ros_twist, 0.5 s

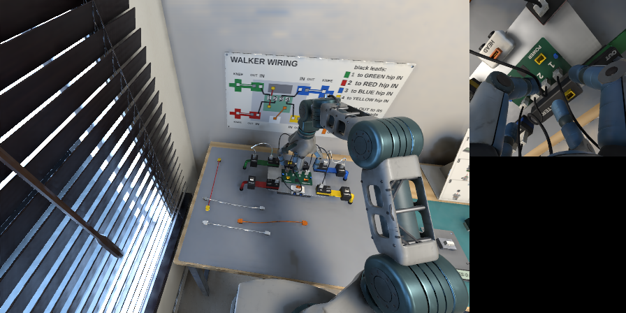R 623 45 125, 0 0 -100, 100 5 0, 27, tips 0 -25 158, 49 0 158, 0 21 160, -77 0 157. Base. Camera 17 178 806, 65 13 -75, 19 -98 0

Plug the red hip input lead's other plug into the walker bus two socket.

twist: {linear: {x: -0.001, y: 0.000, z: 0.016}, angular: {x: 0.00, y: 0.00, z: 0.00}}
gripper: {position: 0.021}
thumb: {thumb_x: 0.000, thumb_y: 0.000, thumb_z: 0.000}
index: {index_x: 0.000, index_y: 0.000, index_z: 0.000}
middle: {middle_x: 0.000, middle_y: 0.000, middle_z: 0.000}
ring: {ring_x: 0.000, ring_y: 0.000, ring_z: 0.000}
cmd_vel: {linear: {x: 0.000, y: 0.000}, angular: {z: 0.000}}
